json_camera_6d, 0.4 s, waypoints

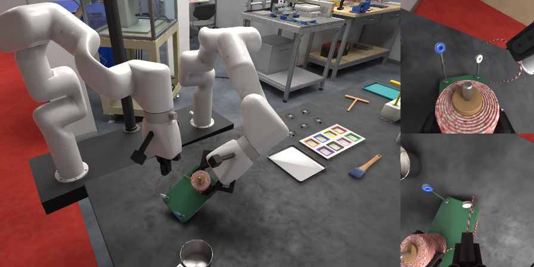R -97 91 743, 4 88 47, -85 -22 48, 0. L 10 141 777, -77 61 17, -51 -76 40, 55. Camera 1484, 1 -83 -56
{"right": {"position": [-0.097, 0.091, 0.743], "rotation": [-0.526, 0.422, -0.739, -0.850, -0.219, 0.479], "gripper": 0.000}, "left": {"position": [0.010, 0.141, 0.777], "rotation": [-0.376, -0.221, -0.900, -0.508, -0.763, 0.399], "gripper": 0.055}}

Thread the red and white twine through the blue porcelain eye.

{"right": {"position": [-0.081, 0.100, 0.729], "rotation": [-0.262, 0.479, -0.838, -0.961, -0.045, 0.274], "gripper": 0.000}, "left": {"position": [0.010, 0.138, 0.775], "rotation": [-0.372, -0.223, -0.901, -0.508, -0.764, 0.398], "gripper": 0.050}}
